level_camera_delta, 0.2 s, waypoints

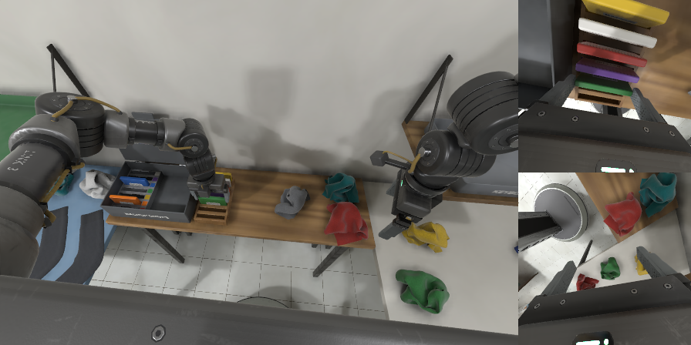R 302 477 228, 0 100 0, 44 0 90, 110. L -168 702 392, 0 100 0, 99 0 -10, 99. Base. Head 6 54. Camera 779, 0 81 58, 100 0 0

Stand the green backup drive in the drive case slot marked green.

R499500500499499500500 L500477499501500500489 B500500500 E501499
